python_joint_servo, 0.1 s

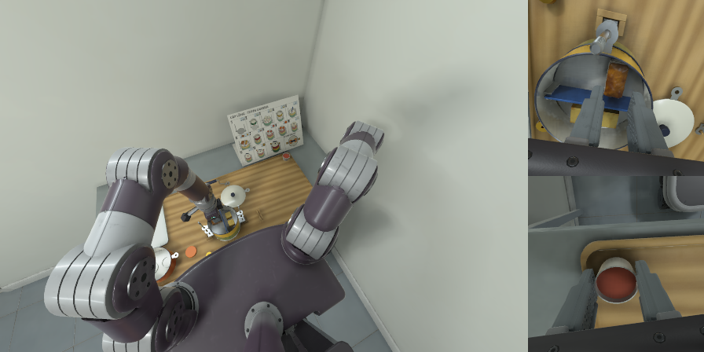R joints 61 39 55 86 -18 1 -47, 203 -446 34, -1 0 -100, -9 100 0, 43. L joints -29 24 47 97 0 12 -62, 337 32 133, 0 0 -100, 100 -3 0, 28. Torso joints 826. Base. Camera 3 -34 887, 47 -24 -85, -45 -89 0
right.servo_j([1.058, 0.672, 0.962, 1.494, -0.322, 0.018, -0.826])
right.gripper.move(0.043)
left.servo_j([-0.512, 0.414, 0.820, 1.697, -0.004, 0.204, -1.081])
left.gripper.move(0.028)
torso.move(0.826)
base.move(0.000, 0.000, 0.000)

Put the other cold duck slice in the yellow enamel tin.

right.servo_j([1.057, 0.670, 0.965, 1.492, -0.322, 0.018, -0.824])
right.gripper.move(0.039)
left.servo_j([-0.449, 0.392, 0.791, 1.701, -0.002, 0.262, -1.032])
left.gripper.move(0.036)
